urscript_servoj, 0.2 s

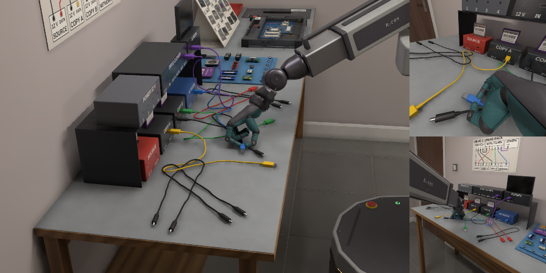R joints -40 67 104 26 -27 9, 512 491 -1, -23 44 -87, 92 39 -4, 0, tips 21 32 107, 19 54 104, 7 31 72, -8 28 66, -17 31 58. Torso joints 697. Base. Camera 2 1821 777, 38 -80 -46, -91 -41 -4
servoj([-0.7021, 1.1730, 0.104, 0.4588, -0.4755, 0.1576])
rq_move(255)
set_thumb([0.021, 0.032, 0.107])
set_index([0.019, 0.054, 0.104])
set_middle([0.007, 0.031, 0.072])
set_ring([-0.008, 0.028, 0.066])
set_little([-0.017, 0.031, 0.058])
set_torso([0.697])
set_base([0.000, 0.000, 0.0000])

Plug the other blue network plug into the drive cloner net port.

servoj([-0.7047, 1.1840, 0.103, 0.4381, -0.4804, 0.1824])
set_thumb([0.020, 0.052, 0.091])
set_index([0.025, 0.034, 0.086])
set_middle([0.007, 0.032, 0.070])
set_ring([-0.008, 0.028, 0.065])
set_little([-0.016, 0.031, 0.058])
set_base([0.000, 0.000, 0.0001])
